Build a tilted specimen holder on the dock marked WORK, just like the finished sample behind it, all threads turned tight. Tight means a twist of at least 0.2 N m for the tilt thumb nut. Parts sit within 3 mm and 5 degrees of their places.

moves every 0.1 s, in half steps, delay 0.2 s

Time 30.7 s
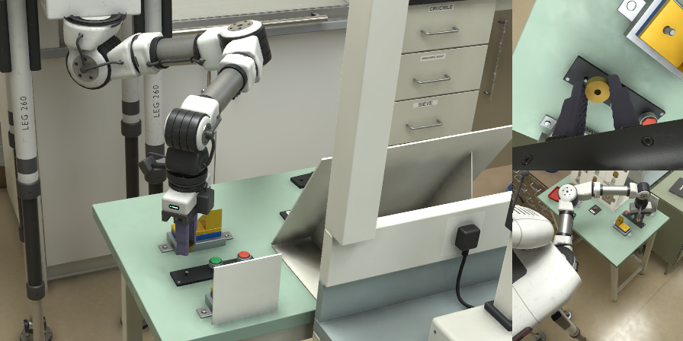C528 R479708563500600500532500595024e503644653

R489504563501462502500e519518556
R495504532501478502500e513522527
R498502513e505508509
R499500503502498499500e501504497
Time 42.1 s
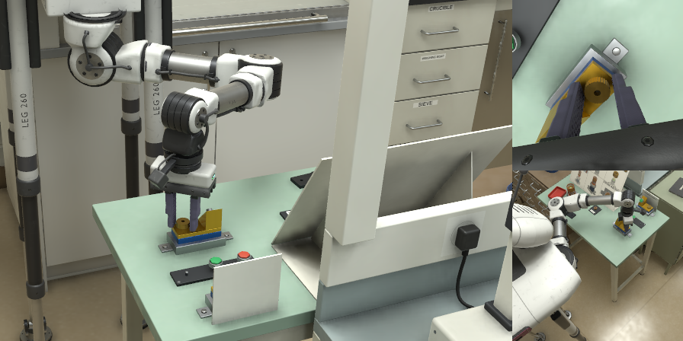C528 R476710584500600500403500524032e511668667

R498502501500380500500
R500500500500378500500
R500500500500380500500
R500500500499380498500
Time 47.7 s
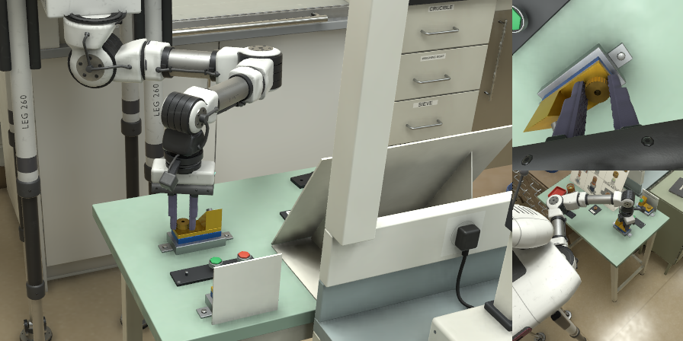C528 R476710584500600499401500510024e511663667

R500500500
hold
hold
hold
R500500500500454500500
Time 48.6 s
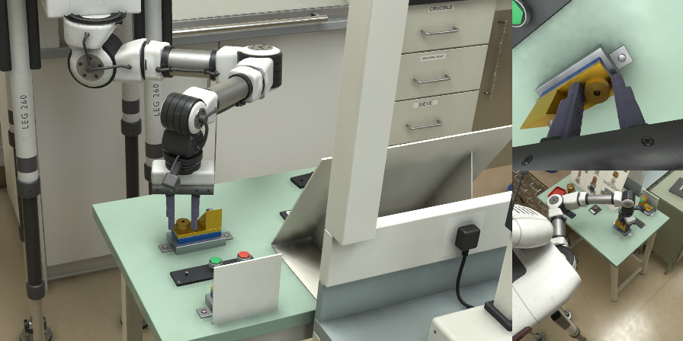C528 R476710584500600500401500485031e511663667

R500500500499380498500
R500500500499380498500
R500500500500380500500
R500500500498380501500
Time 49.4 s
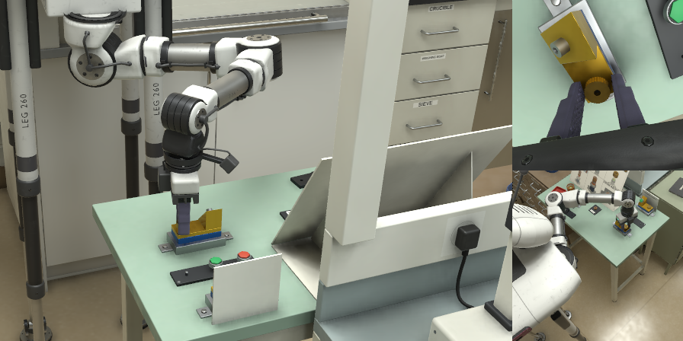C528 R476710584500600500526500403031e511657668

R501500502500380500500e499488503
R500500500499380498500
R500500500497380499500
R500500500497380499500
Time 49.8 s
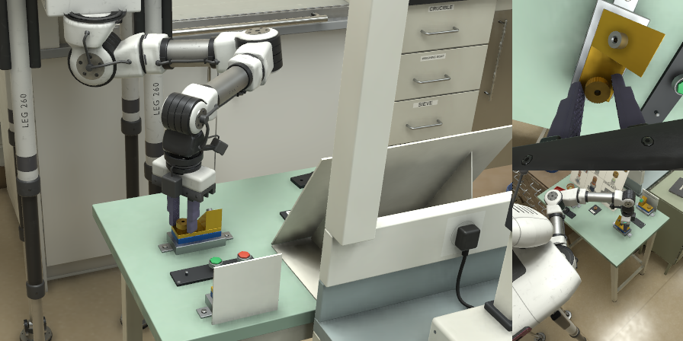C528 R476710584500600501589501454031e510654668

R500500500500380500500
R500500500500380500500
R500500500500380500500
R500500500499378498500
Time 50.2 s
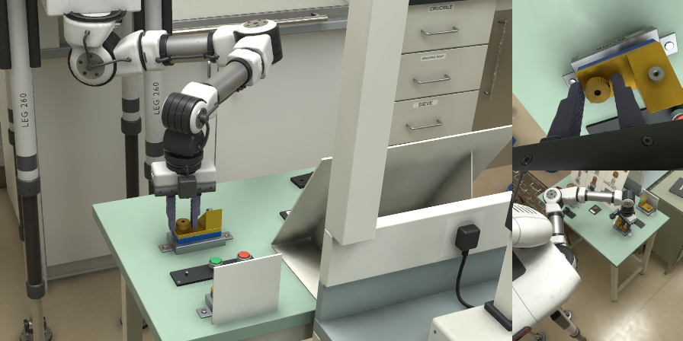C528 R476710584500600500594500535031e510650669

R500500500499378498500
R500498500497380499500
R500500500498380501500
R500500500500380500500e493478499
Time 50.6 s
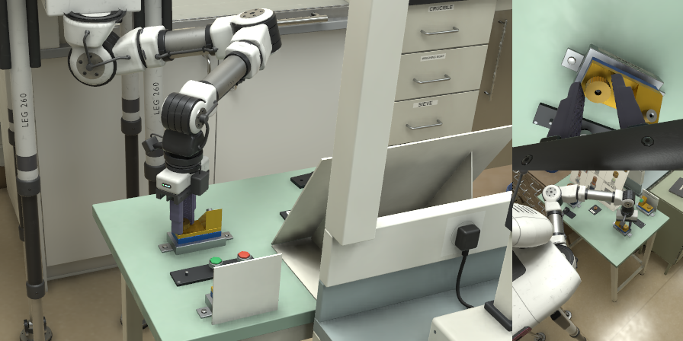C528 R476710584500600500546500589031e508644669

R500500500500380500487
R500500500500380500500
R502498499500396500500
R500500500500472500500
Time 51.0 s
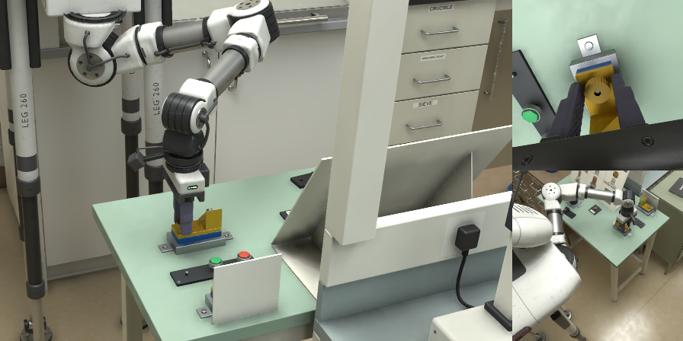C528 R476711584500600500455500589031e507639669

R500500500500558500500
R500500500500610500500
R500500500500620500500
R500500500500620500492
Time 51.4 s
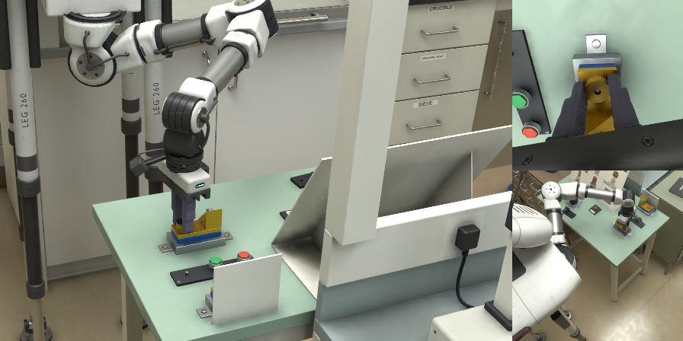C528 R476710584500600500452500588024e506637669

R500500500501620502500e512538500
R500502500501620502500
R500502500501620502500
R500502500500620500500
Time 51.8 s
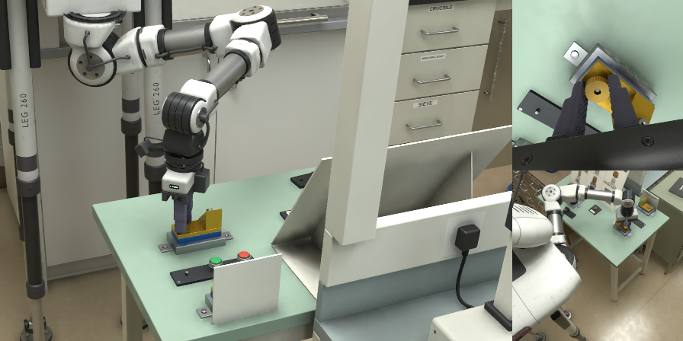C528 R476710584500600500523500597024e508643669

R498502501500622500500
R498502501500622500500
R498502501503620501500
R500502500503620501500
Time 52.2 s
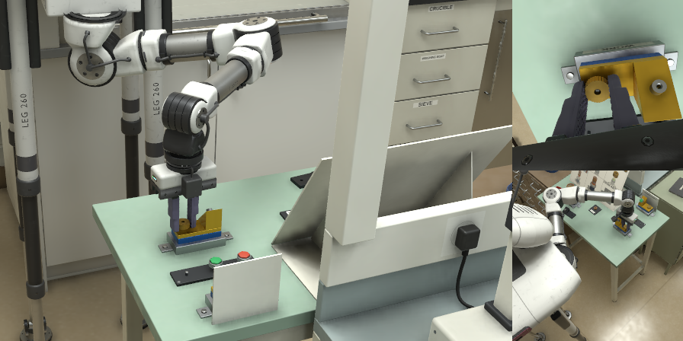C528 R476710584500600500592500538024e509649669

R500502500500620500500
R500502500500620500500e505528502
R500502500501620502500
R500502500503620501500
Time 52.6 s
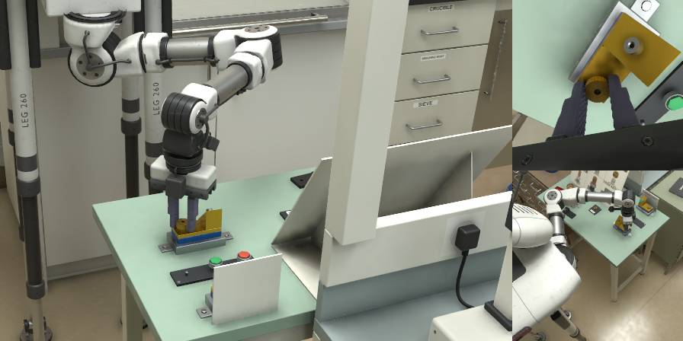C528 R476710584500600500594500467024e510653668

R500502500501620502500
R500502500501620502500
R500502500500620500500
R500502500500622500500
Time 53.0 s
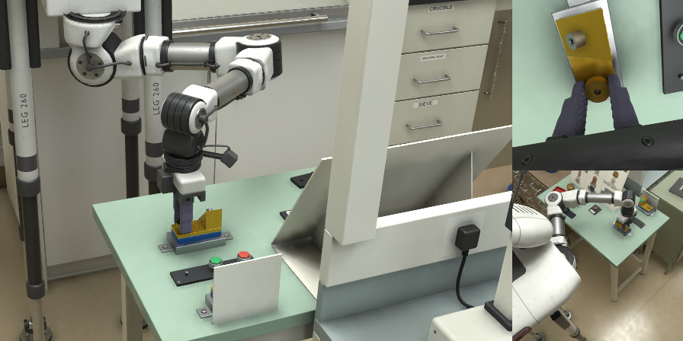C528 R476710584500600500529500404024e511657668

R500502500502622499500
R500502500502620499500
R500502500503620501500e502516499
R500502500501620502500
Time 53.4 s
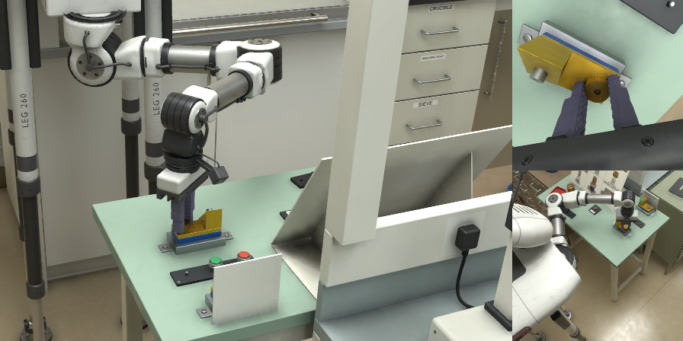C528 R476710584500600500448500415024e511660668

R500502500501620502510
R500502500500620500508
R500502500500614500500
R499500498500574500500
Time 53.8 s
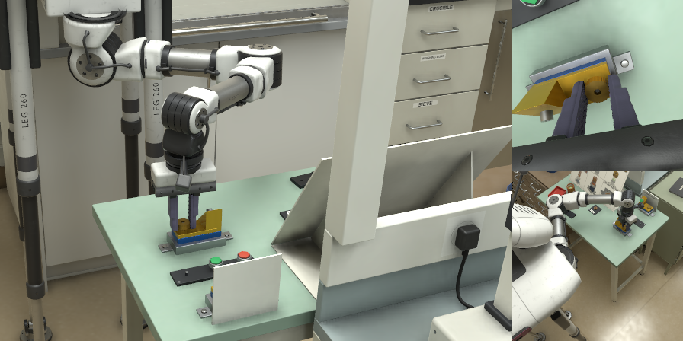C528 R476711584500600500402500481026e511663668

R500498500500530500500
hold
R500500500
hold
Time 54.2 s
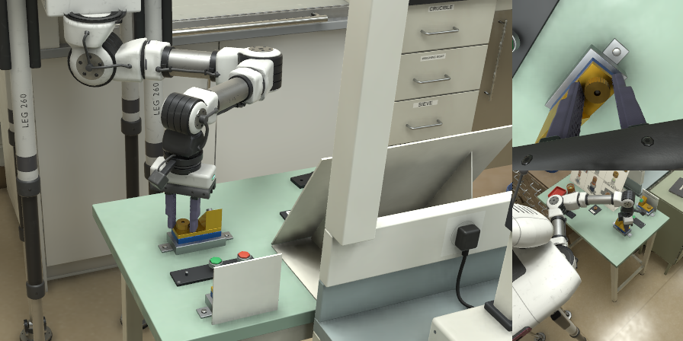C528 R476711584500600499403500524032e511664667

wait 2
R500500500500458500500
R500500500500414500500e500498500
R500500500500390500500
R500500500500388500500
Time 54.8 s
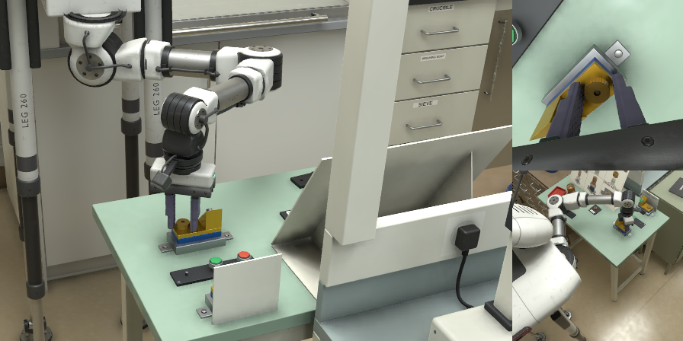C528 R476711584500600500400500506032e511663667

R500500500500386500500
R500500500499386498500
R500500500499388498500
R500500500500388500500
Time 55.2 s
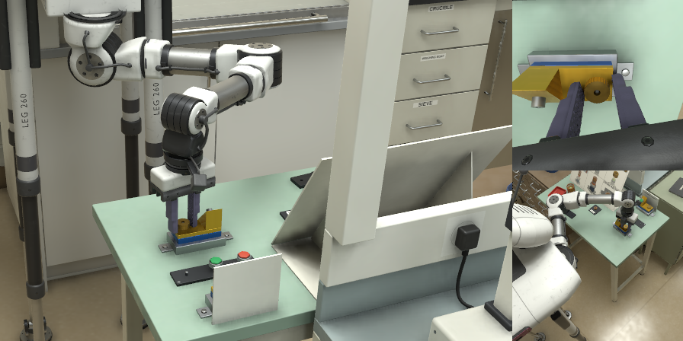C528 R476711584500600500425500434032e511662667

R500500500500388500500
R500500500500388500500
R500500500498388501500e499492503
R501500502497388499500
